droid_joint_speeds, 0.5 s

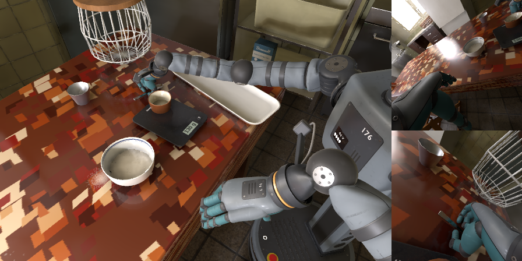R joints 65 39 -29 39 19 -71 42, 585 -499 756, 1 0 -100, 58 -81 0, 9, tips 17 30 107, 18 64 108, 6 44 74, -10 40 66, -22 39 60. L joints 116 52 -89 118 -93 76 -131, 429 111 942, 0 0 -100, -94 34 0, 96, tips 15 12 123, 21 -106 124, 4 -106 125, -13 -107 122, -28 -104 102. Torso joints 559. Camera 551 318 1443, -13 -65 -75, -98 19 0

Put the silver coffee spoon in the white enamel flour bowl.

[0.00, -0.01, 0.00, -0.02, 0.00, 0.01, 0.00, 0.98, 0.000, 0.010, -0.001, -0.001, -0.009, 0.001, 0.000, 0.000, 0.000, 0.000, 0.000, 0.000, 0.000, 0.000, 0.000, 0.00, 0.00, 0.00, -0.01, 0.00, 0.00, 0.00, 0.00, 0.000, 0.000, 0.000, 0.000, 0.000, 0.000, 0.000, 0.000, 0.000, 0.000, 0.000, 0.000, 0.000, 0.000, 0.000, 0.000]
